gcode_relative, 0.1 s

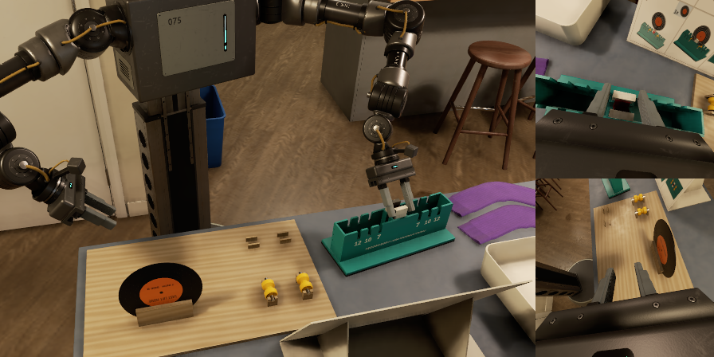R 450 -377 232, 22 67 -71, 95 -31 0, 34. L 669 277 129, 69 -10 -72, -14 -99 0, 47. Base. Camera 1293 -548 956, -66 44 -61, 54 84 3

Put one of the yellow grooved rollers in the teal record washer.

T2 G91 G1 X-7.9 Y0.3 Z8.2
